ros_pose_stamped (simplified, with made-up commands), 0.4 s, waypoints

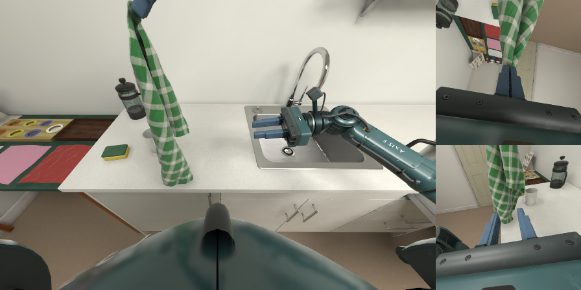R 431 -113 1156, 6 98 -18, 99 -4 9, 32. L 441 124 1410, 1 72 -70, -100 0 -1, 2. Base. Head 0 46. Camera 110 0 1422, 70 0 -72, 0 -100 0
right_pose: {position: {x: 0.4311, y: -0.1134, z: 1.1555}, orientation: {x: -0.534, y: -0.554, z: -0.485, w: 0.416}}
right_gripper: {position: 0.0319}
left_pose: {position: {x: 0.4406, y: 0.1240, z: 1.4102}, orientation: {x: -0.652, y: 0.651, z: 0.273, w: 0.278}}
left_gripper: {position: 0.0016}
base: {forward: 0.0000, left: 0.0000, turn_left: 0.000}
head: {pan: -0.002, tilt: 0.799}

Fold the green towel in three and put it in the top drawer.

right_pose: {position: {x: 0.4313, y: -0.0134, z: 1.1155}, orientation: {x: -0.452, y: -0.437, z: -0.585, w: 0.512}}
left_pose: {position: {x: 0.4405, y: 0.1233, z: 1.4101}, orientation: {x: -0.652, y: 0.651, z: 0.273, w: 0.278}}
left_gripper: {position: 0.0018}
base: {forward: 0.0004, left: -0.0003, turn_left: 0.000}
